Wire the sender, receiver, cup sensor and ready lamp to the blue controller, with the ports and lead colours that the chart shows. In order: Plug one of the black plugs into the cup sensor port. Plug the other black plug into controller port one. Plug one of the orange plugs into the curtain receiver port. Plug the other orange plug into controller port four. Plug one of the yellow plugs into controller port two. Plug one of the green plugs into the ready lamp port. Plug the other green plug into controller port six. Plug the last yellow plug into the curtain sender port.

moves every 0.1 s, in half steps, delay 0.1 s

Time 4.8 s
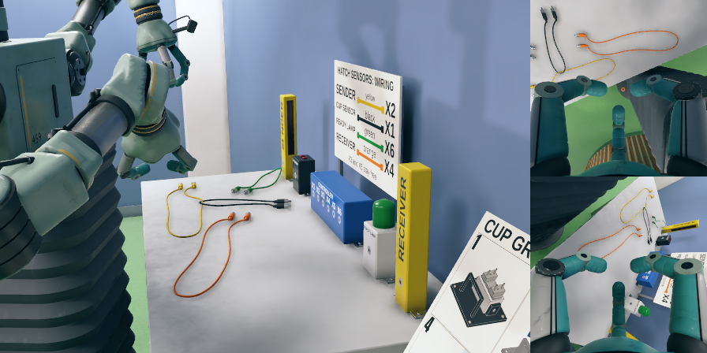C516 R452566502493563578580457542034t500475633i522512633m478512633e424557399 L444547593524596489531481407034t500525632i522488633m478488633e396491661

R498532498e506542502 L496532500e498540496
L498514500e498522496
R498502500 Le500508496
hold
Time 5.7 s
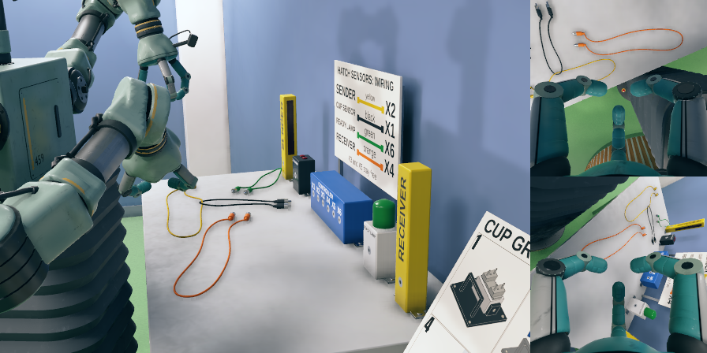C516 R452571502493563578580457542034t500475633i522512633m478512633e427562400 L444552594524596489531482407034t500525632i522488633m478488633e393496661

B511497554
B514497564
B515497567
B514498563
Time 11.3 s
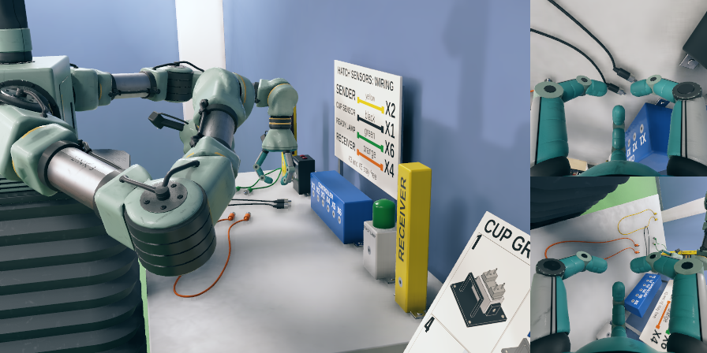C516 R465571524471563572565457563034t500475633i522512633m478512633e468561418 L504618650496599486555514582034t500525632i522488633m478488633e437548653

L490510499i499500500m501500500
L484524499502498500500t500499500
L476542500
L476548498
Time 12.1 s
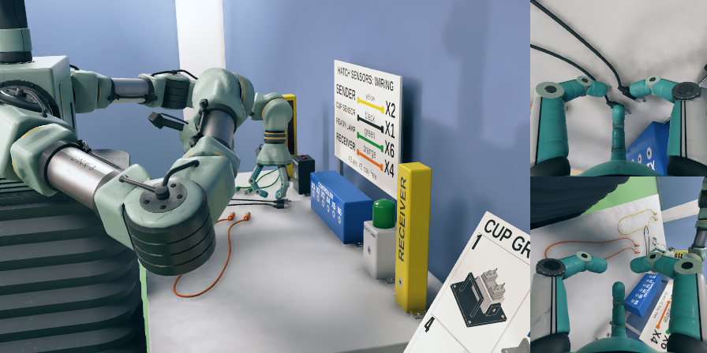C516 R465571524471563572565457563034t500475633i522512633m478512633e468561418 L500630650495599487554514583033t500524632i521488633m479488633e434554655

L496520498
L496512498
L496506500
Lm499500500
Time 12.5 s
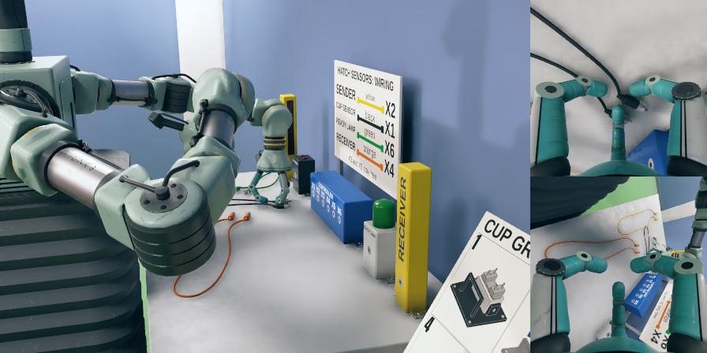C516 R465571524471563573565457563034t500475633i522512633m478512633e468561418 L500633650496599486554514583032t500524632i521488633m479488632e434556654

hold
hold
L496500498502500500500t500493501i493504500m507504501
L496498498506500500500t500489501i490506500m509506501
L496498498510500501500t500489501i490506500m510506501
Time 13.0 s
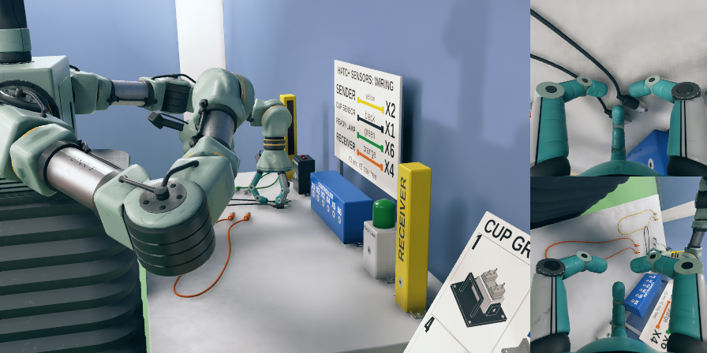C516 R465571524471563572565457563034t500475633i522512633m478512633e468561418 L501632650496599486554513583026t500520633i518489633m481489633e434556654

L496502500516500501500t500500499i497502498m503501498
L496502500518500501500t500496495i492505493m509504493
L494504498518500499500t500490491i486508488m515508487
Lt500486490i484510486m517510487
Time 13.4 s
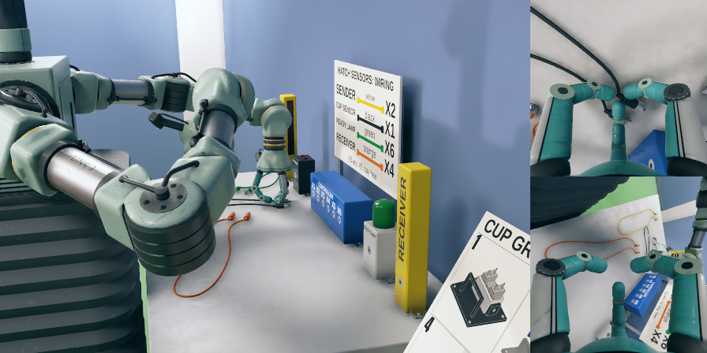C516 R465571524471563572565457563034t500475633i522512633m478512633e468561418 L501632650497600494553507584011t500515631i509495629m488492631e434555655

L496502498t500487492i487508490m515510488
L498490498t500490494i490505493m512509491
L498482500t500493497i494503497m508506495
L498474498t500493497i494503497m507506495
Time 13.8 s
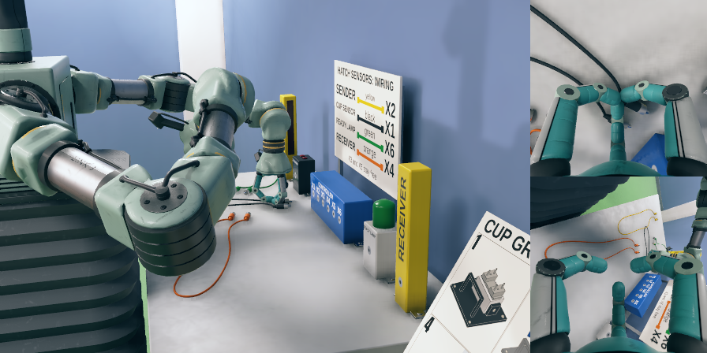C516 R465571524471563572565457563034t500475633i522512633m478512633e468561418 L500633650497600498554503584002t500511630i505498628m492494629e434554655

L498470500t500494498i495502498m506506496
L496464498t500495498i496502499m505505497
L496462498500500502500i497501499m505505497
L496460498t500496498i498501500m504504498
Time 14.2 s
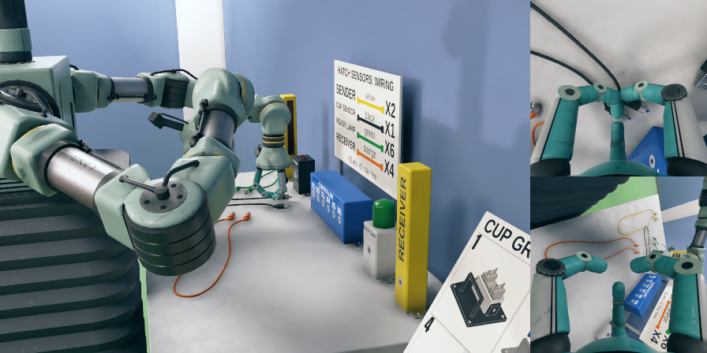C516 R465571524471563572565457563034t500475633i522512633m478512633e468561418 L500628650497600498554503584002t500511632i505497629m492494631e433552656

L498466500t500497498i499500500m502504498
L498476500t500497499i500500501m501503499
L498486500t500498499i501499501m501503499
hold
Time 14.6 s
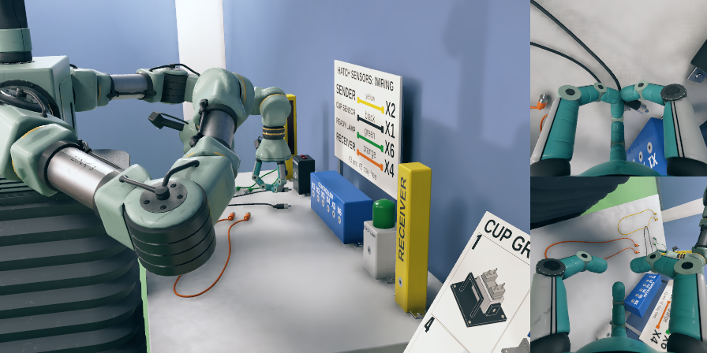C516 R465571524471563572565457563034t500475633i522512633m478512633e468561418 L500623650496600498554504584002t500511632i505497630m492494632e433549656

Lm501502499
Lt500499500i501499501
Lm500502500
L494494498
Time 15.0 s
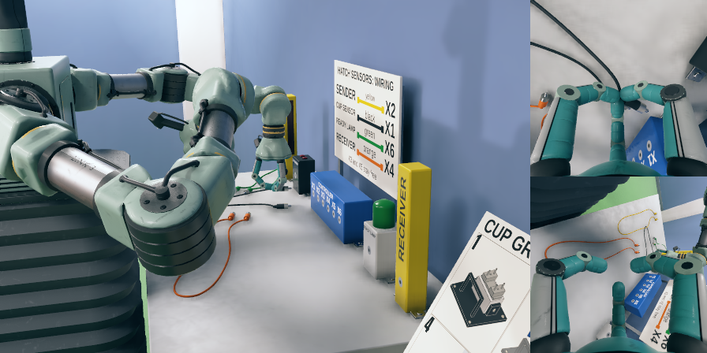C516 R465571524471563572565457563034t500475633i522512633m478512633e468561418 L500623650496600498554504584003t500511632i507496631m492493632e433549656

L490490499502500500500
L481480507504496498500
L469468518508492495500
L461460537515484491500i501500501
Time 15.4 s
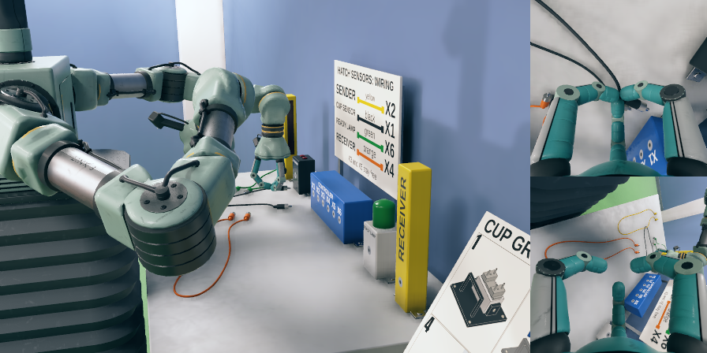C516 R465571524471563572565457563034t500475633i522512633m478512633e468561418 L499622651496600499553503585004t500511633i507496631m491494633e430548658

L462462564523476490500m500501500
L472476580527470490500
L492494592527466492500
L510514583522470494500
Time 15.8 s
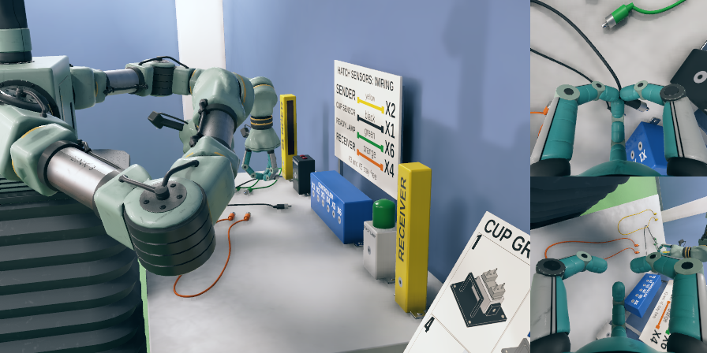C516 R465571524472563572565457563034t500475633i522512633m478512633e468561418 L494617661502599511541489591004t500511633i508496632m491494633e423545663

L523528568516478495500
L527530544512488497500
L522522524
L513512509
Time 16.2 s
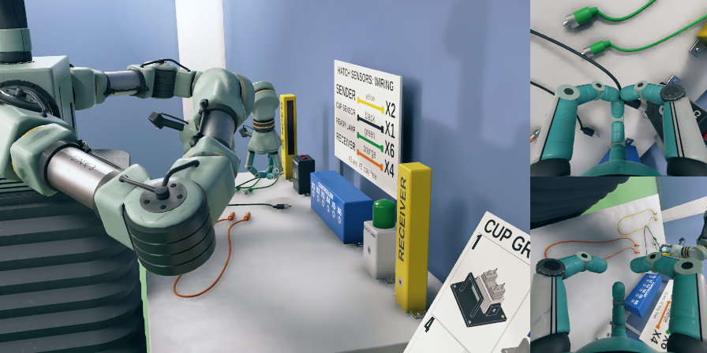C516 R465571524471563572565457563034t500475633i522512633m478512633e468561418 L497621673502598520529480594004t500511633i508496632m491494633e427548660

hold
hold
L498498500
hold
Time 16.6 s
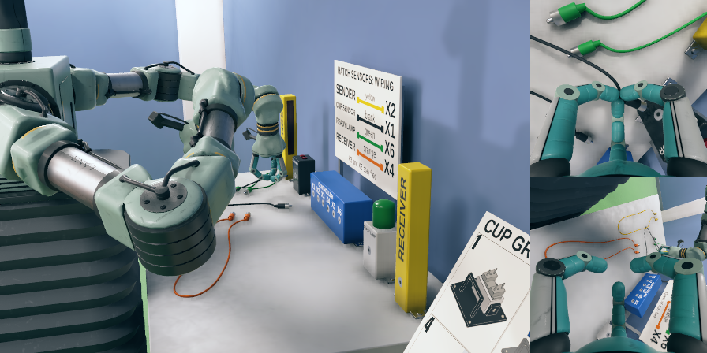C516 R465571524471563572565457563034t500475633i522512633m478512633e468561418 L499622674502598521529479593004t500511633i508496632m491494633e428548660

hold
hold
hold
hold
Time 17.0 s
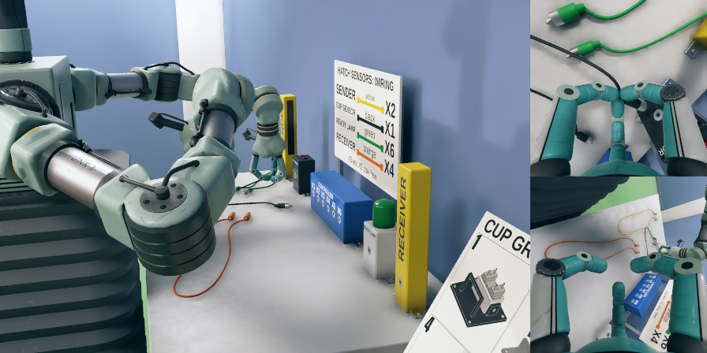C516 R465571524471563572565457563034t500475633i522512633m478512633e468561418 L499623674503598521529479593004t500511633i508496632m491494633e428549660

hold
hold
L498496498
hold
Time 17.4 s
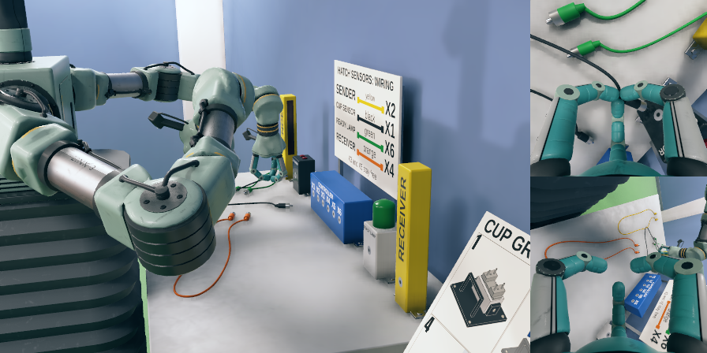C516 R465571524471563572565457563034t500475633i522512633m478512633e468561418 L499623674503598521529479593004t500511633i508496632m491494633e428549660

hold
hold
hold
hold
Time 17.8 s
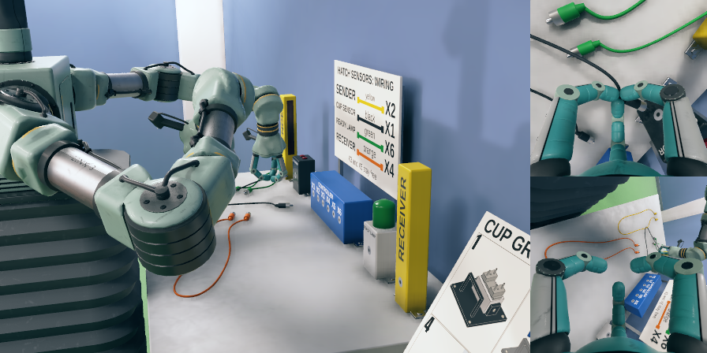C516 R465571524471563572565457563034t500475633i522512633m478512633e468561418 L499622674502598522529479593004t500511633i508496632m491494633e428549660

hold
hold
hold
hold
L504494500498500506500
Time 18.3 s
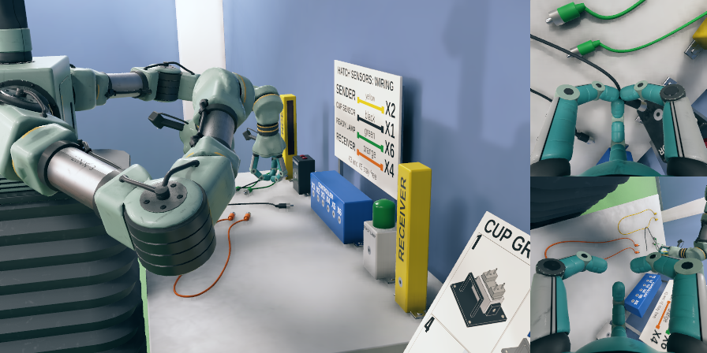C516 R465571524471563572565457563034t500475633i522512633m478512633e468561418 L499622674503598521529479593004t500511633i508496632m491494633e428549660

L510490501497502514500
L516490501497504516500
L520490501497504514500
L518492501
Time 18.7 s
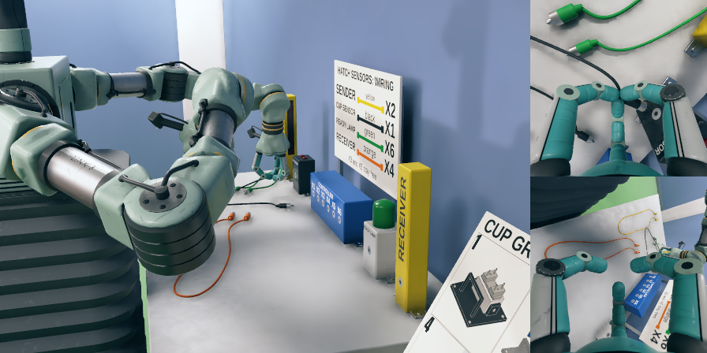C516 R465571524471563572565457563034t500475633i522512633m478512633e468561418 L501622674496598520532483593004t500511633i508496632m491494633e435548655

L514494501
L510496501
L508496501
L508496501502500496500
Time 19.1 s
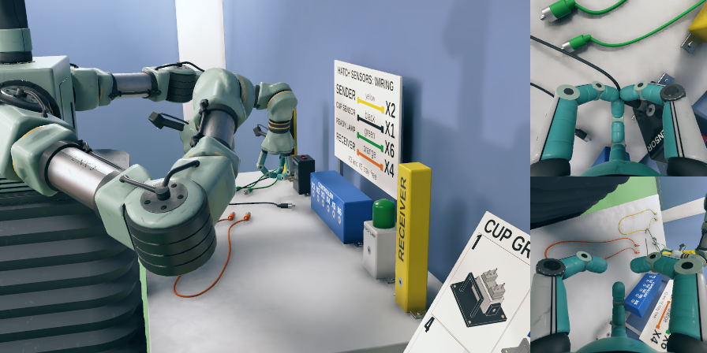C516 R465571524471563572565457563034t500475633i522512633m478512633e468561418 L504621674494598519532484593004t500511633i508496632m491494633e438548652

L510496501502500494500
L512496501503500492500
L516496503503500490500
L524496506
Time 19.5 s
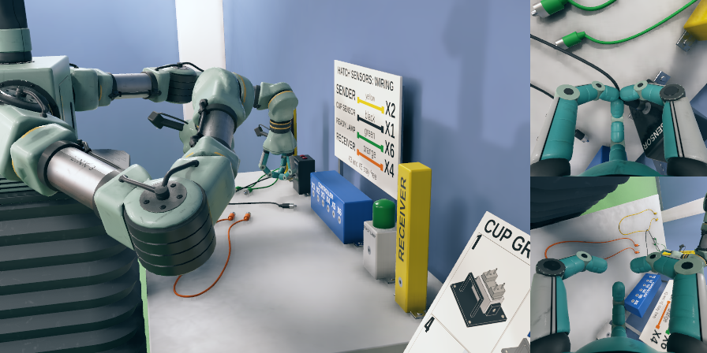C516 R465571524472563572565457563034t500475633i522512633m478512633e468561418 L505621675497598520531482593004t500511633i508496632m492493633e439549652

L530496504
L526496502500502498500
hold
L506496496
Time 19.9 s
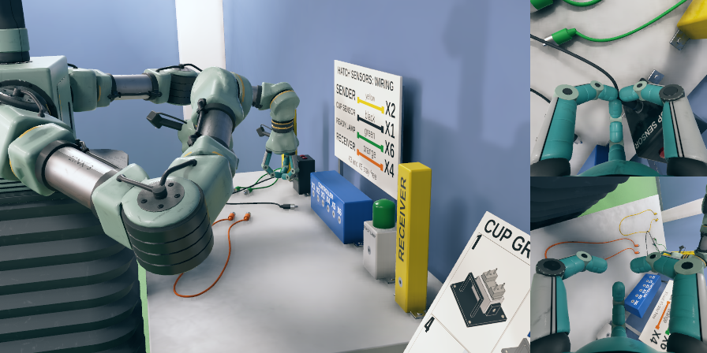C516 R465571524471563572565457563034t500475633i522512633m478512633e469561419 L507621676498598520530481593005t500509632i509494633m493490633e441550649

L498494494
L491494491
L483496491
L482496493
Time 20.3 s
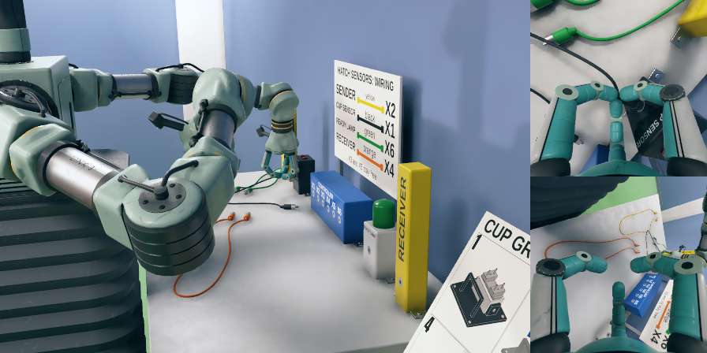C516 R465571524471563572565457563034t500475633i522512633m478512633e468561418 L507621675499598521531481593005t500511633i508495633m491492633e439549652

hold
hold
L494494498m501501499
Li499500500
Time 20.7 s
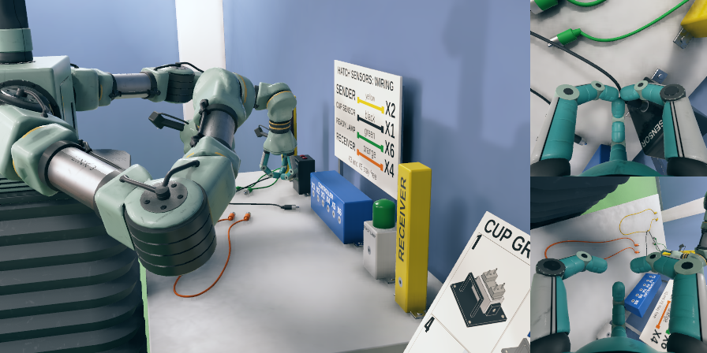C516 R465571524472563573565457563034t500475633i522512633m478512633e468561418 L506621675500598521532481593005t500511633i508496633m491494633e437549653

hold
L498496500500500498500
L504494500503500492500
L514494503503500488500
L524494506
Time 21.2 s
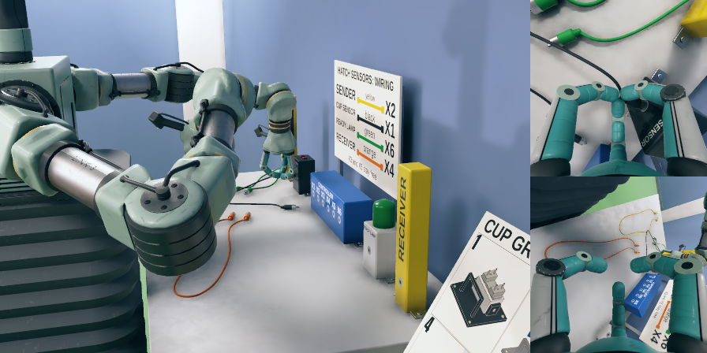C516 R465571524471563572565457563034t500475633i522512633m478512633e468561418 L506621675501598521531480593004t500511633i507496633m491493633e436549654

L528494506
hold
L514494499
L502494496
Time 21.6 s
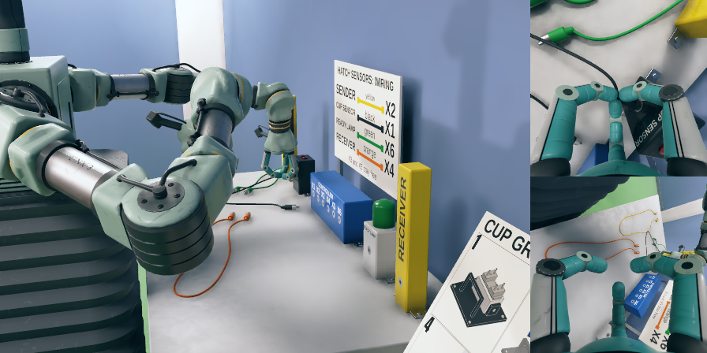C516 R464571524472563572564457563034t500475633i522512633m478512633e469561419 L507621676503598521530479593006t500509632i508494633m492490634e438550652

L492494493
L485494491
L483494491
L484494493
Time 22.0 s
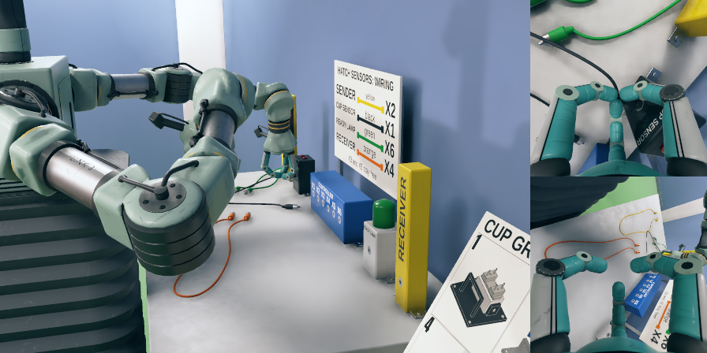C516 R466571525471563572565457563034t500475633i522512633m478512633e468561418 L507621675505597522531478593006t500511633i508495633m491492634e435549655

hold
hold
L494496498
hold
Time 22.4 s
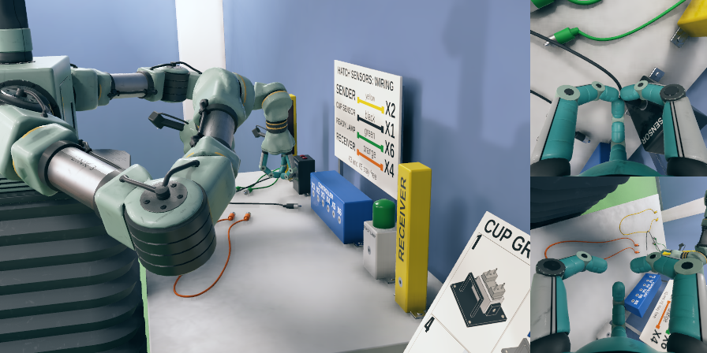C516 R465571524472563573565457563034t500475633i522512633m478512633e468561418 L506621675505598522531478593005t500511633i507496633m490493633e434548656

hold
hold
hold
hold
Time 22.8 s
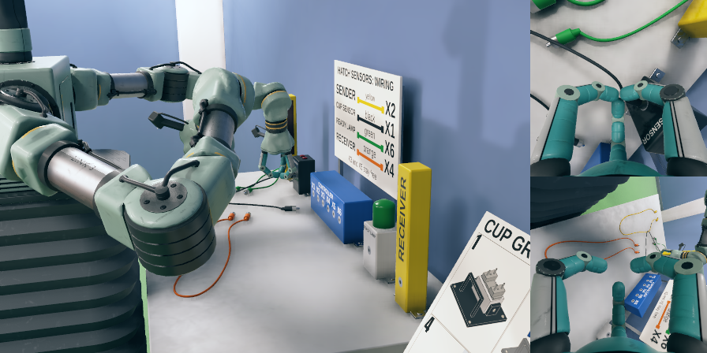C516 R465571524471563572565457563034t500475633i522512633m478512633e468561418 L505621675505598522531478593005t500511633i507496633m490493633e433548656

hold
hold
hold
hold
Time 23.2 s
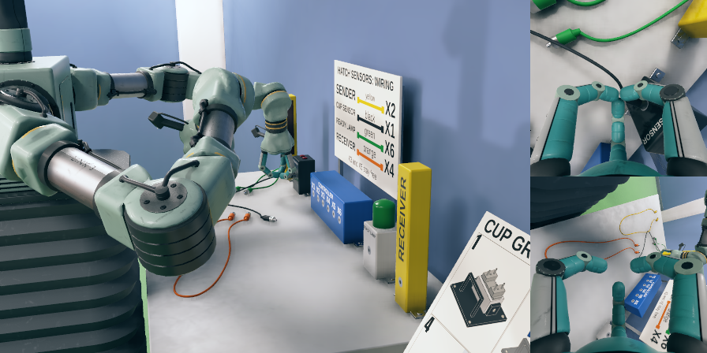C516 R465571524471563572565457563034t500475633i522512633m478512633e468561418 L505621675505598522531478593005t500511633i507496633m490494633e433548656

hold
hold
hold
L504496500500500494500
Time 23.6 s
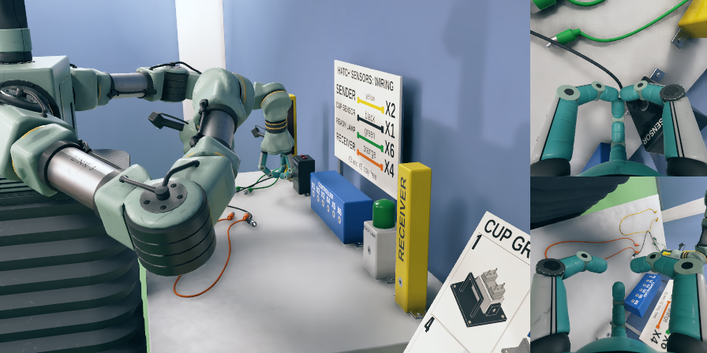C516 R465571524471563572565457563034t500475633i522512633m478512633e468561418 L505621675505598522531478593005t500511633i507496633m490494633e433548656

L512494503503500490500
L526494506503500490500
L534496506
L530498506
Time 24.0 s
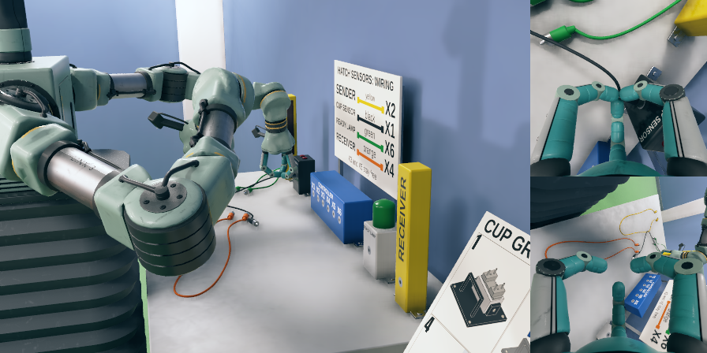C516 R465571524472563572565457563034t500475633i522512633m478512633e468561418 L508620675508597522529476593004t500510632i508495633m492493632e434549655

L522498502
L502502500
L482502495t500501501i494504496m498500501
L472500494500500498500i493505495
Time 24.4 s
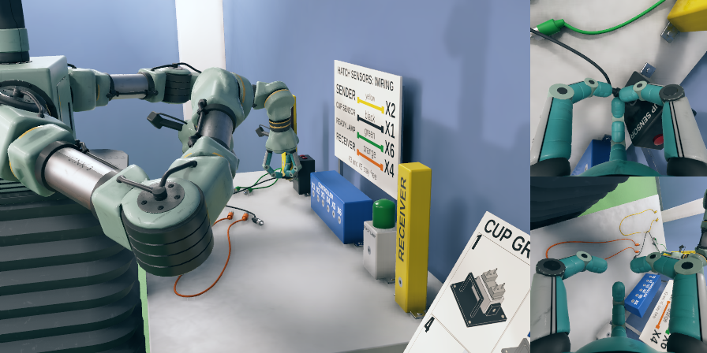C516 R465571524471563573565457563034t500475633i522512633m478512633e469561418 L510620676509597523529476593008t500510632i515491636m492495632e435549654

L468498492i493504494m498499501
L474498494t500501500i495503495
L482498495i500500499
Li502499502
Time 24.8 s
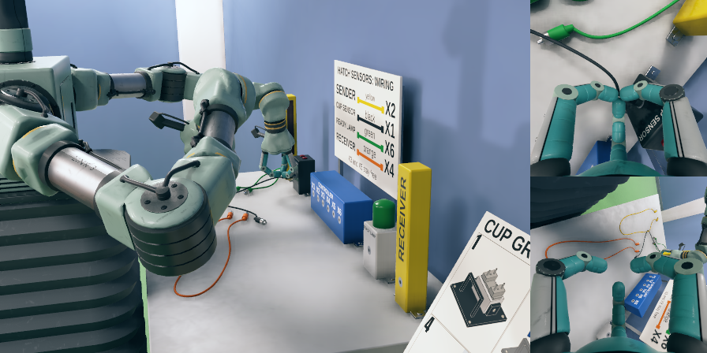C516 R465571524471563572565457563034t500475633i522512633m478512633e468561418 L506620675509597523529475592004t500511633i507496630m490495632e431549658

hold
hold
hold
hold
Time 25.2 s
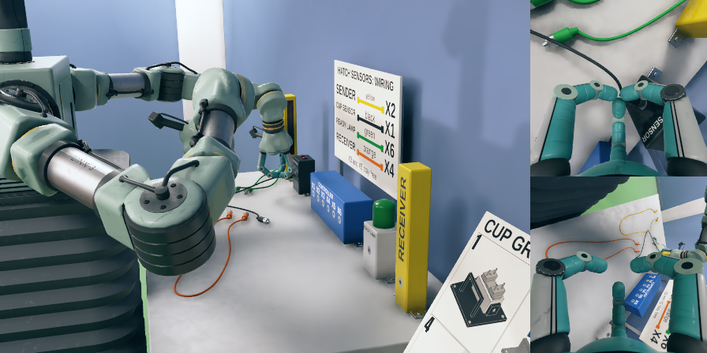C516 R465571524471563572565457563034t500475633i522512633m478512633e468561418 L506620675509597523529476593006t500511633i509495633m490494632e430549658

hold
hold
hold
hold
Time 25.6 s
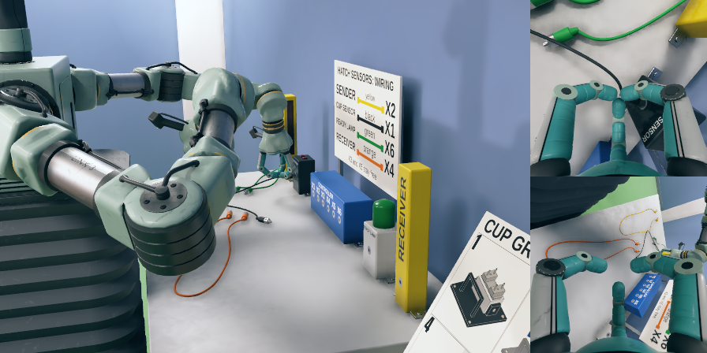C516 R465571524471563572565457563034t500475633i522512633m478512633e468561418 L505620675509597523529476593006t500511633i509495633m490494632e430549658

hold
hold
hold
hold
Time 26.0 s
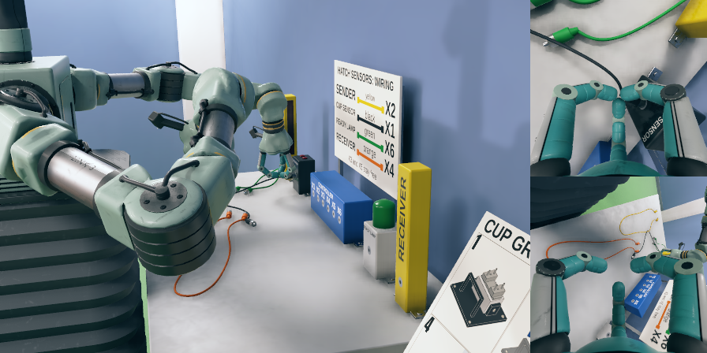C516 R465571524471563572565457563034t500475633i522512633m478512633e468561418 L505620675509597523529476593006t500511633i509495633m490494632e430549658

Lt500502500i502499500m499499500
Lt500508500i507496500m493496500
hold
Lm495497500
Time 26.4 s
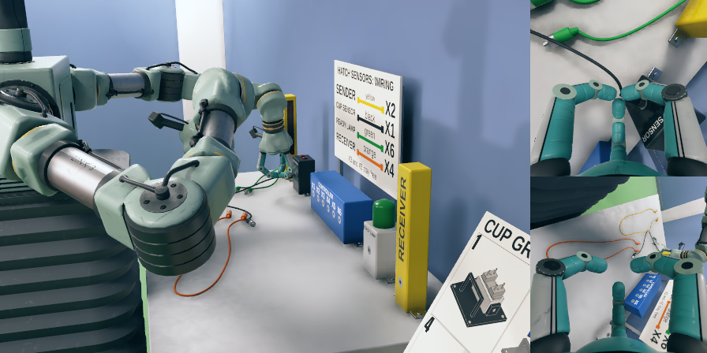C516 R465571524471563572565457563034t500475633i522512633m478512633e468561418 L505620675509597523529476593014t500516633i513493632m487493632e430549658

hold
hold
hold
hold
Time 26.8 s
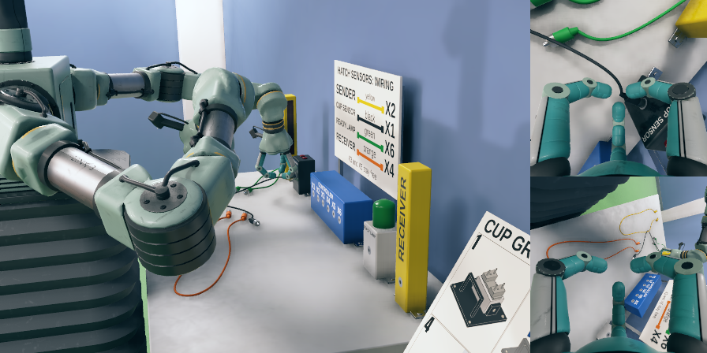C516 R465571524471563572565457563034t500475633i522512633m478512633e468561418 L505620675509597523529476593022t500519633i516491633m484491633e430549658

hold
hold
hold
hold
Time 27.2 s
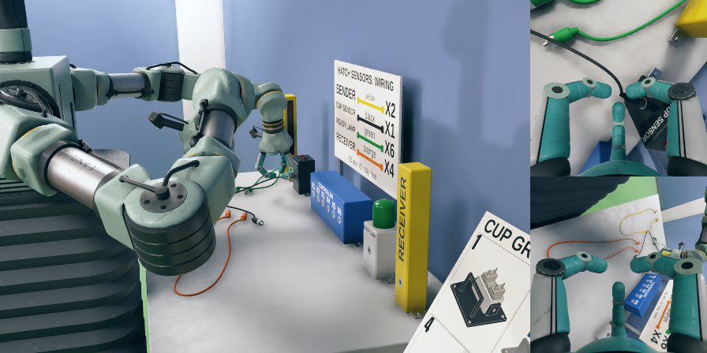C516 R465571524471563572565457563034t500475633i522512633m478512633e468561418 L505620675509597523529476593022t500519633i516491633m484491633e430549658

hold
hold
hold
hold
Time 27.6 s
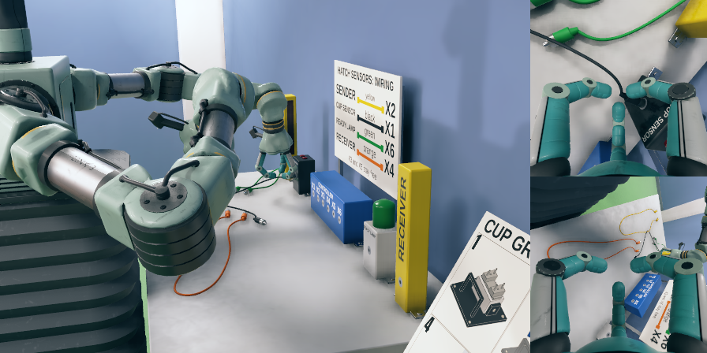C516 R465571524471563572565457563034t500475633i522512633m478512633e468561418 L505620675509597523529476593022t500519633i516491633m484491633e430549658

hold
hold
hold
hold
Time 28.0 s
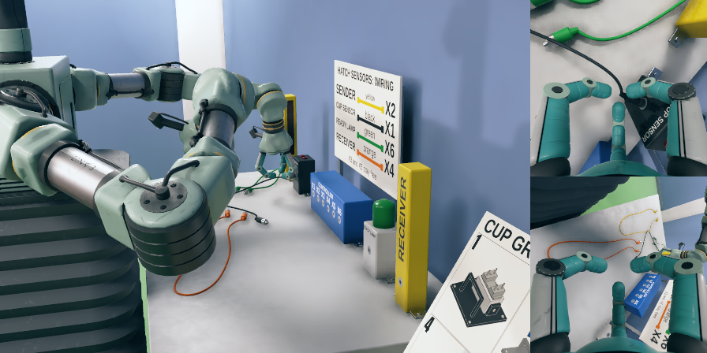C516 R465571524471563572565457563034t500475633i522512633m478512633e468561418 L505620675509597523529476593022t500519633i516491633m484491633e430549658

hold
hold
hold
hold
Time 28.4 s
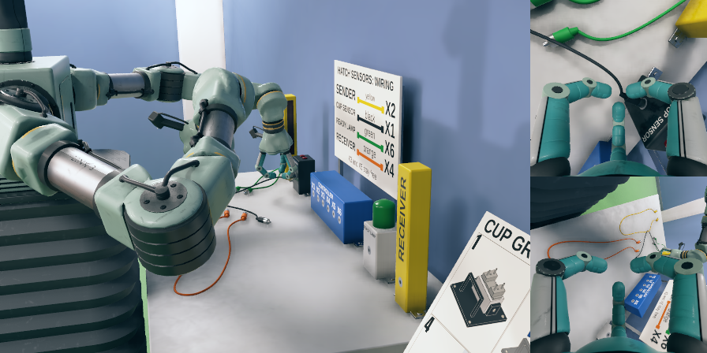C516 R465571524471563572565457563034t500475633i522512633m478512633e468561418 L505620675509597523529476593022t500519633i516491633m484491633e430549658

hold
hold
hold
hold
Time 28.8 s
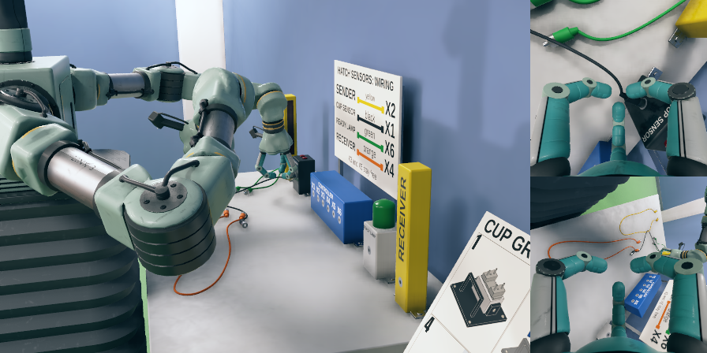C516 R465571524471563572565457563034t500475633i522512633m478512633e468561418 L505620675509597523529476593022t500519633i516491633m484491633e430549658

hold
hold
hold
hold
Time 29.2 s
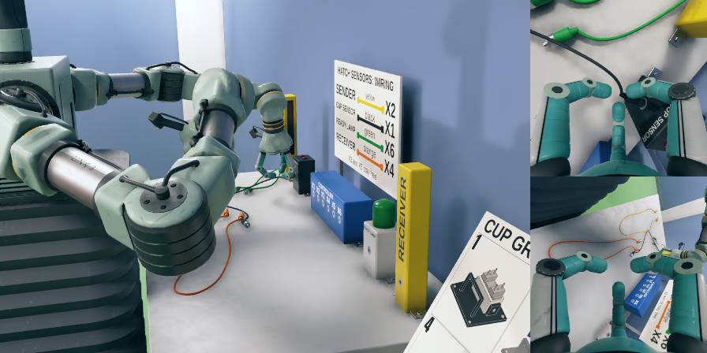C516 R465571524471563572565457563034t500475633i522512633m478512633e468561418 L505620675509597523529476593022t500519633i516491633m484491633e430549658

hold
hold
hold
hold
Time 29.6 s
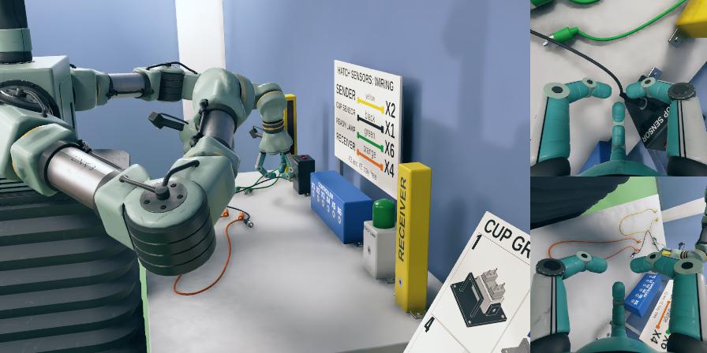C516 R465571524471563572565457563034t500475633i522512633m478512633e468561418 L505620675509597523529476593022t500519633i516491633m484491633e430549658

hold
hold
hold
hold
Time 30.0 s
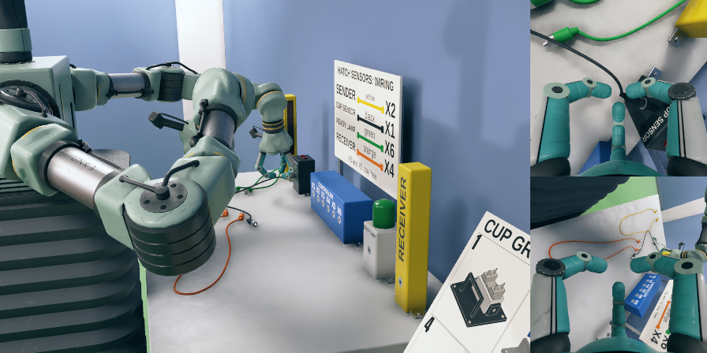C516 R465571524471563572565457563034t500475633i522512633m478512633e468561418 L505620675509597523529476593022t500519633i516491633m484491633e430549658

hold
hold
hold
hold
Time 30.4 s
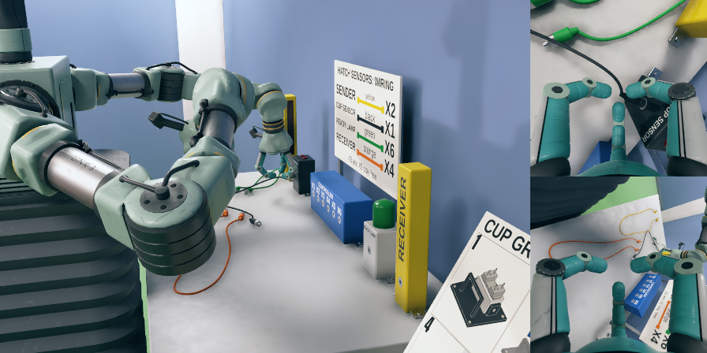C516 R465571524471563572565457563034t500475633i522512633m478512633e468561418 L505620675509597523529476593022t500519633i516491633m484491633e430549658

hold
hold
hold
hold
